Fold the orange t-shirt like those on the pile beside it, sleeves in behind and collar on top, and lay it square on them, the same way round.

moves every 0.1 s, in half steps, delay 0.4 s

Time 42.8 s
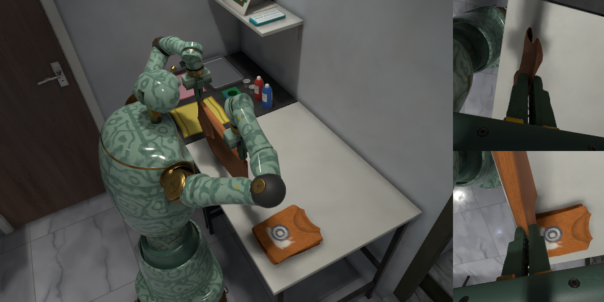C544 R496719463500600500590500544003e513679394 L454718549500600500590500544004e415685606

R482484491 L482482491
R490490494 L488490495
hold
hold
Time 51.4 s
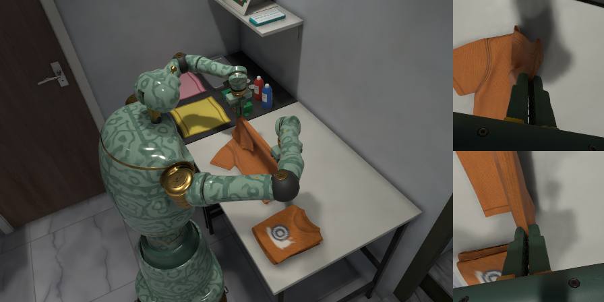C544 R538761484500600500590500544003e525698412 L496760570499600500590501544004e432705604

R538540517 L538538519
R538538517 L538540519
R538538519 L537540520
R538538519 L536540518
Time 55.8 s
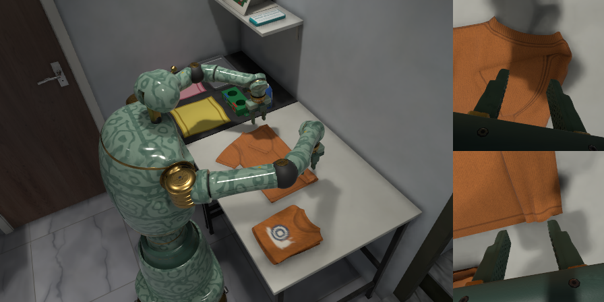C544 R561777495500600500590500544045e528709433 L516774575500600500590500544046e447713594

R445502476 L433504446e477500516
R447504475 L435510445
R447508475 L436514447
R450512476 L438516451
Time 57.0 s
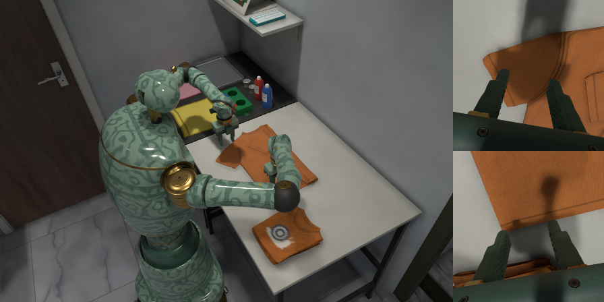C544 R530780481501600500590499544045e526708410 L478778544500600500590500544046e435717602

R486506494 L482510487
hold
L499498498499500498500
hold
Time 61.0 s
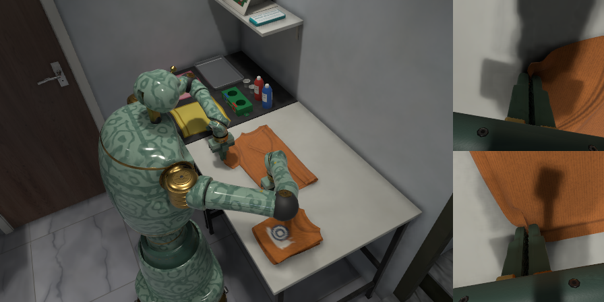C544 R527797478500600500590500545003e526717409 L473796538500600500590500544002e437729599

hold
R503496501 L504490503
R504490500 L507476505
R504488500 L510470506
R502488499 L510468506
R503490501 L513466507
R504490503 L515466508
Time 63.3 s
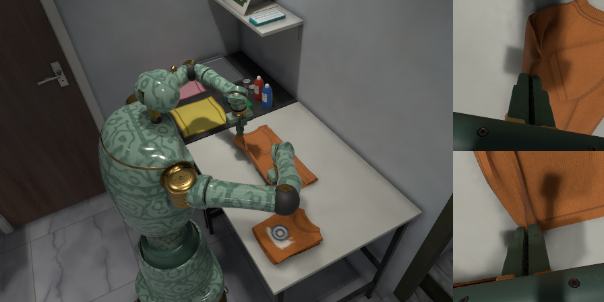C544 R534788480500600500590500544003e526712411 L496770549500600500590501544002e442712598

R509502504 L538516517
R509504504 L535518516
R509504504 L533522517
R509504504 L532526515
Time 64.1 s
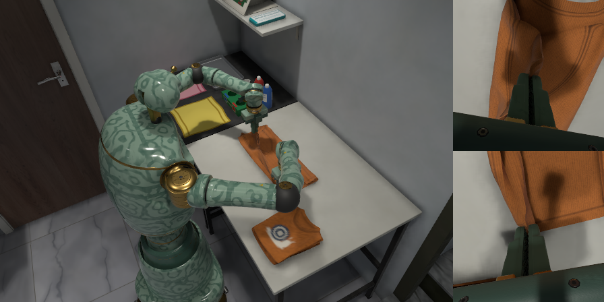C544 R538789483500600500590500544003e527713413 L513774557499600500590501544002e449714592

R505506502 L518530509
R503506501 L515530508
R501506502 L513528507
R501506502 L512526505
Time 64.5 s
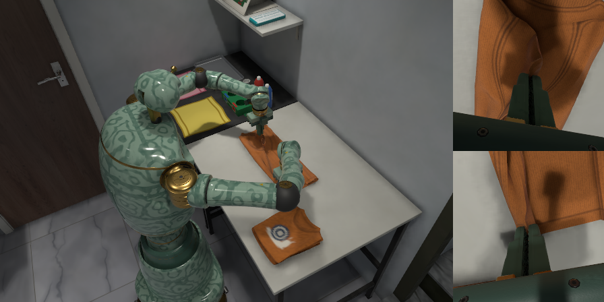C544 R540790483500600500590500544003e527714415 L519781560500600500590500544002e453717588

R503504501 L509522504
R502502499 L506520504
R500500500 L504512503
R500500500
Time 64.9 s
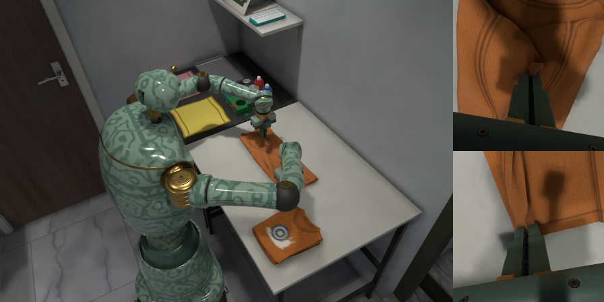C544 R541792484500600500590500544003e527715415 L522787562500600500590500544002e455721586

L499498498
hold
hold
hold
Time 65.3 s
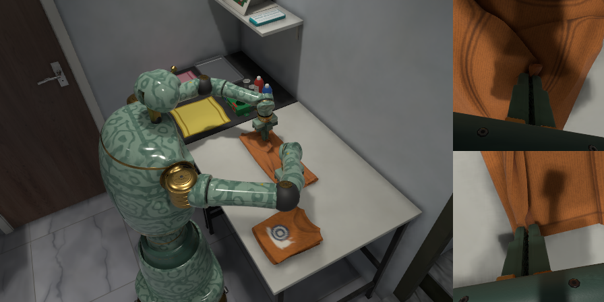C544 R541792484500600500590500544003e527715416 L524792563500600500590500544002e456724584

R503500501500500500510 L503502501500500500510
R506502504500500500521 L506502504500500500521
R509502504 L509502504
R510500506500500500512 L510500506500500500533
R512498505 L512500505
R512498505500500500512 L512498505500500500524
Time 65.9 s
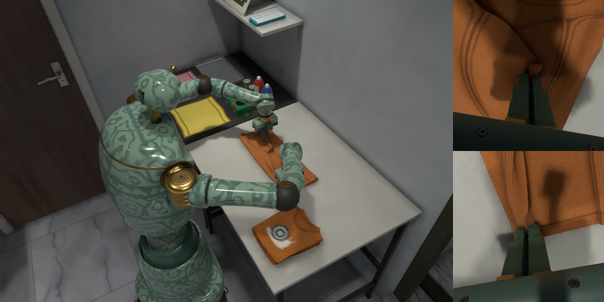C544 R542793484500600500590500544012e527715416 L524792563500600500590500544002e456724583

R512500505 L512498505
R509500504 L510498506
R506498504 L506500504
hold
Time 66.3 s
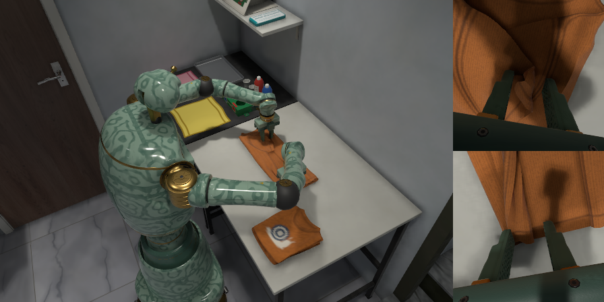C544 R544793486500600500590500544036e527715418 L527792564500600500590500544035e458724581

hold
R499500498
hold
hold
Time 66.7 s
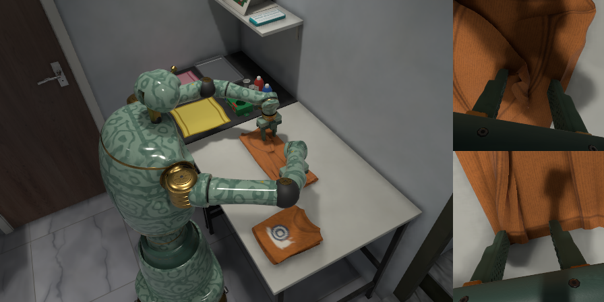C544 R546793487500600500590500544048e528716419 L529792565500600500590500544048e459724579

R502498504505500488500 L500500500505500488500
R506496508509500478500 L503500501512500479500
R509492509512500474500 L507500501512500474500
R513492507513500476500 L513498503511500477500
R517496507 L517498507506500486500
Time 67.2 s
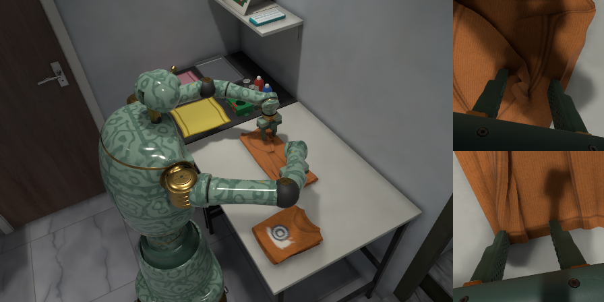C544 R547793487501600500590499544048e528716419 L529792565501600500590499544048e459724579

R518500509503500496500 L518498509
R521502512 L521500510
R521502512 L523498511
R521500510 L522496509
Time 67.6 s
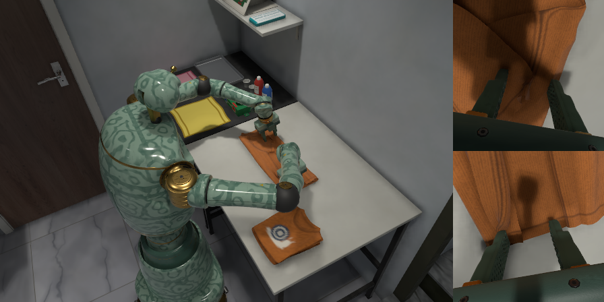C544 R549792488518598509588480544048e527716415 L531792566517598509588480543048e455725585

R521498510 L521496510
R521496510 L521496510
R520492508 L519490511
R515480508 L514480506
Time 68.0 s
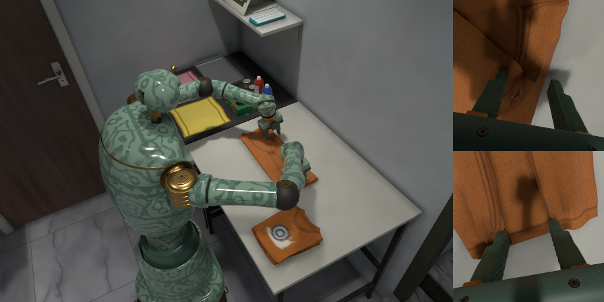C544 R554792491518598509588480543048e527716418 L536792568518598509588480543048e457725582

R510468506 L510468506
R503454501499500503500 L501452502499500503500
R496446497498500505500 L494446496498500505500
R495462498497500504500 L493462495
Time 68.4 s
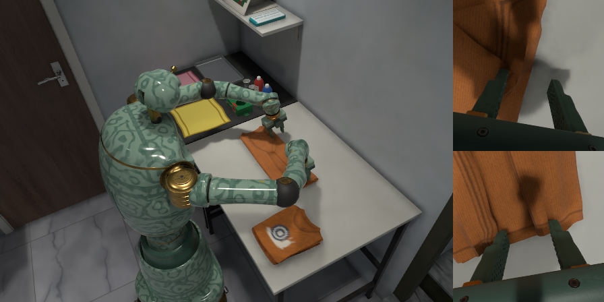C544 R558791493518598509588480543048e528716421 L540791570518598509588480543048e460725578

R497486499
hold
hold
hold
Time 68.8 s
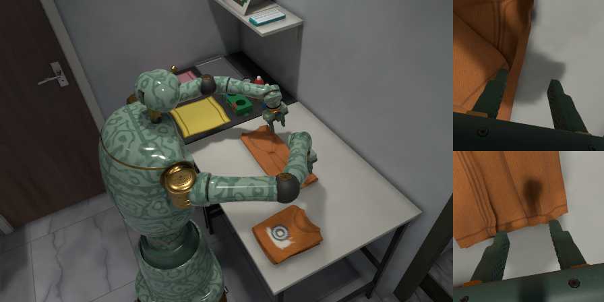C544 R559782493516598509588482544048e528712421 L540781570516598508588482543048e461720578

B502493498
B504480493
B506467489
L503498492501500502500 B508456485
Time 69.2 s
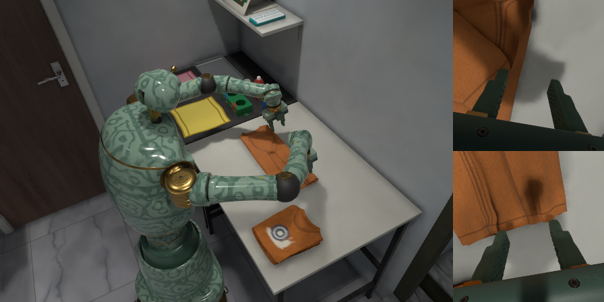C544 R559781493516598508588483544048e528711421 L540781570516598508588482543048e460719579

B509447483
B510442481
L501498497 B511441481
B511443481
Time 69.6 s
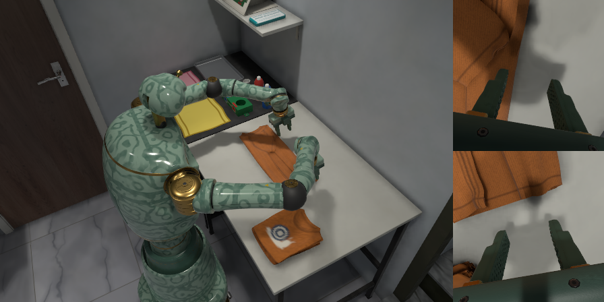C544 R565781481516598507589483542048e532711413 L549781559516598507589482541048e467719571

B509448483
B507458486
B506470490
R496496504 B503484495
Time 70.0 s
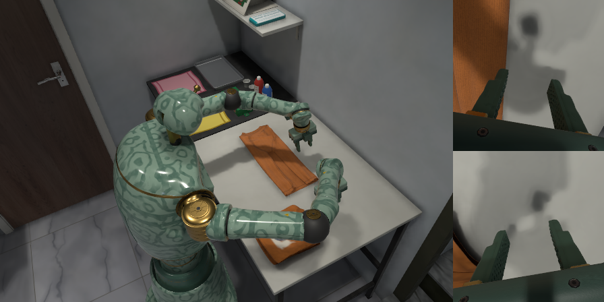C544 R581781452516598506591482537048e543711386 L568781530516599507592483536048e487719547

hold
hold
hold
hold
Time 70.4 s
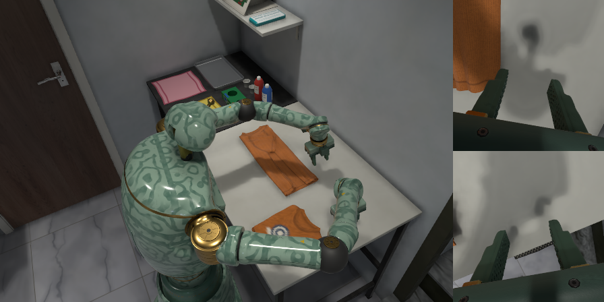C544 R589781431516598506593482533048e550711365 L580781510516598506593483533048e501719529

hold
hold
R496498502500502500488 L497498499500502500488
R493498513502508499500 L496498497500508500500
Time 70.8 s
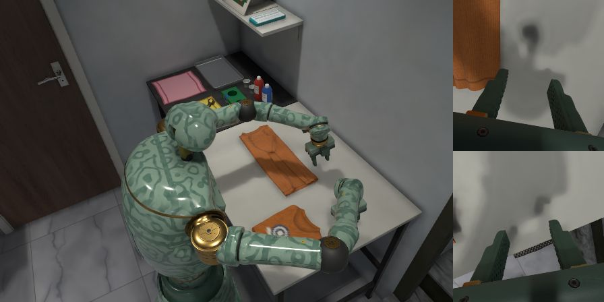C544 R589781431517598506593482533048e550711363 L580781510516598506593483533048e502719527

R487498524503514501500 L494500496499514503500
R481496534504518503500 L492500497499520503500
R479496539505522502500 L491500496497524504500
R477496543505526502500 L489500496498526505500
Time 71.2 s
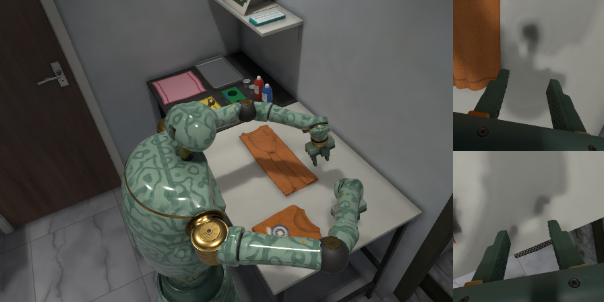C544 R589781432517598506593482532036e550711364 L580781510516599506593483532036e502719527

R474494546507528501500 L488500495498528505500
R472494547507530501500 L487500493498530505500
R469494549505530502500 L487500493498530505500
R465494551507532501500 L487500493498532505500
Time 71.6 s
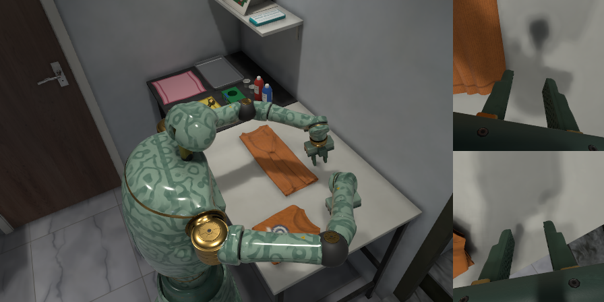C544 R585781439516598506597483517036e551711368 L579781509514599502597485517036e502719529

R461492553507534501500 L487502493498534505500
R458492550508534503500 L487502491498536505500
R454492552508534503500 L488504490498536505500
R450492547507536501500 L488504490498536505500
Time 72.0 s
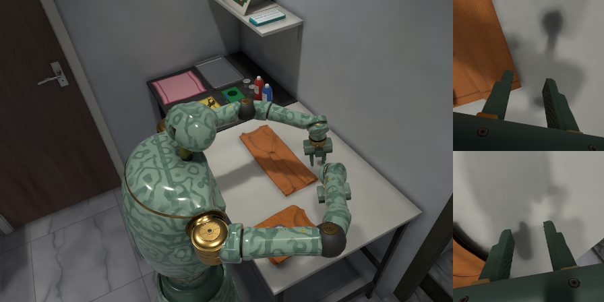C544 R579780450517598507598484494036e552712375 L576781508510599499599490495036e501718529

R447490546507536501500 L489506492496538506500
R444492544508536503500 L489506492496536506500
R442494540508536503500 L488506490498536505500
R443496537507534501500 L490506489498536505500
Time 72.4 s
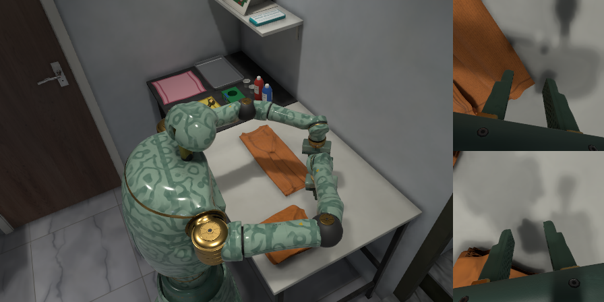C544 R570778461517598508594486468036e551713384 L574782506505600495595493468036e502718529

R444502535507534501500 L491506491498536505500
R447508533508532503500 L492506493498534505500
R453514532508532503500 L492506493498532505500
R460518531507530501500 L494506492498530505500
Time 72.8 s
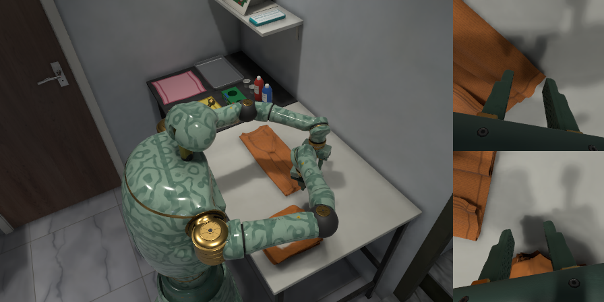C544 R558777470518598509581490443036e550715392 L572784504499600493582496443036e502718527

R463522529505528502500 L494506492498528505500
R469526527505526502500 L492506493499526503500
R474528524505524502500 L493506495499524503500
R478524522504520500500 L496504496499522503500
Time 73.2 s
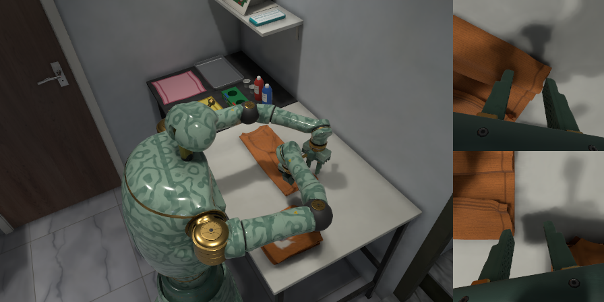C544 R547779477519598509565495424036e548718399 L570786503493599492566499425036e504719523

R484522517504516500500 L497504495499518503500
R489526510503510501500 L496514497499510503500
R496530504 L497524499
R498528501 L499526498
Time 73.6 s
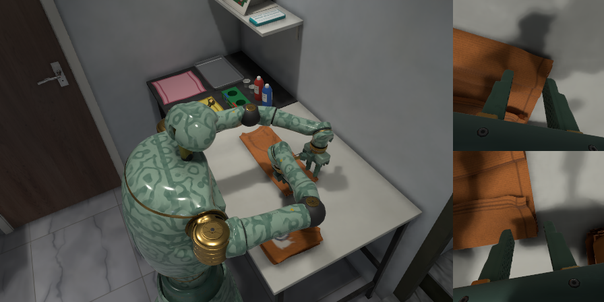C544 R541785483520598509549498413036e545723406 L569787501489599493550499413036e505719521

R499524498 L499522498
R499520498e500502500 L500518500
R499516498e501496502 L500514500
R500510500 L497512499
